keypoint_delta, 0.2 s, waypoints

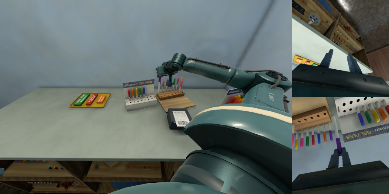R 94 256 600, -24 62 75, -95 -1 -30, 12. L -468 355 91, -22 90 37, -86 0 -50, 46. Base. Head -40 36. Camera 494, 0 58 81, 100 0 0

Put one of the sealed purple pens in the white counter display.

R459504501497501498505501502 L500500500 B500500500
